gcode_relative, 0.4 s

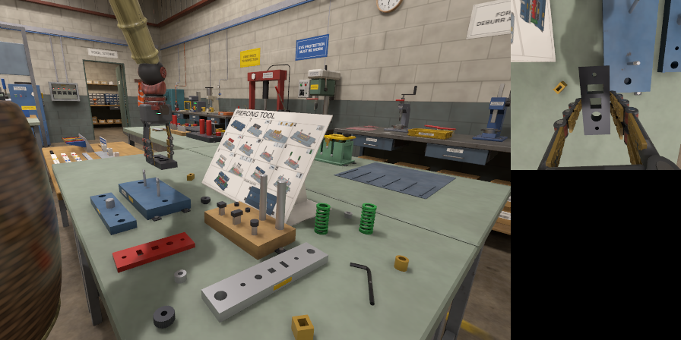R 610 240 979, 2 0 -100, -96 27 -2, 55. Base. Camera 58 -518 1178, 81 53 -26, 55 -83 2

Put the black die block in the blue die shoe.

G91 G1 X-69.2 Y-59.9 Z38.5 A0.0 B0.0 C0.0 S44.1
